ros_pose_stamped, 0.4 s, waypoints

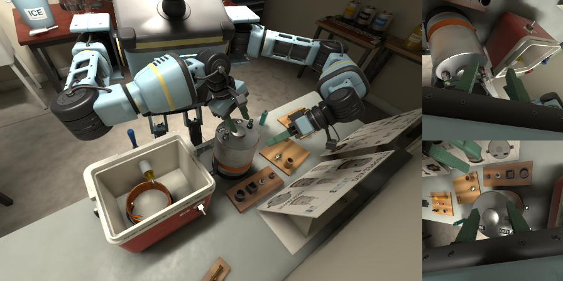R 380 128 1092, 18 43 -88, 45 -84 -32, 48. L 457 216 1062, -22 -64 -73, 44 -74 51, 50. Base. Camera 781 -127 1542, -60 25 -76, 32 95 6
right_pose: {position: {x: 0.3804, y: 0.1282, z: 1.0921}, orientation: {x: -0.948, y: -0.207, z: -0.137, w: 0.197}}
right_gripper: {position: 0.0484}
left_pose: {position: {x: 0.4565, y: 0.2164, z: 1.0618}, orientation: {x: 0.914, y: 0.179, z: -0.182, w: 0.316}}
left_gripper: {position: 0.0499}
base: {forward: 0.0000, left: 0.0000, turn_left: 0.000}

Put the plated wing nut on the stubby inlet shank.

right_pose: {position: {x: 0.3837, y: 0.1242, z: 1.0918}, orientation: {x: -0.948, y: -0.205, z: -0.135, w: 0.200}}
left_pose: {position: {x: 0.4592, y: 0.2127, z: 1.0616}, orientation: {x: 0.914, y: 0.179, z: -0.184, w: 0.313}}
base: {forward: 0.0010, left: -0.0014, turn_left: -0.001}
